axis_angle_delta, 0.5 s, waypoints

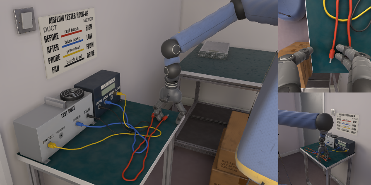R 630 -262 25, 3 -5 -100, 97 23 2, 72, tips 0 -48 177, 15 46 178, -15 46 178. Camera 16 696 685, 59 -69 -42, -76 -65 1

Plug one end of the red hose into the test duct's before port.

position: 1.4 0.4 -0.8; rotation: 0.00 -0.03 1.00 1.9; gripper: 3.5; thumb: 0.0 1.6 -1.8; index: 0.0 -2.1 -1.9; middle: 0.0 -2.1 -1.8
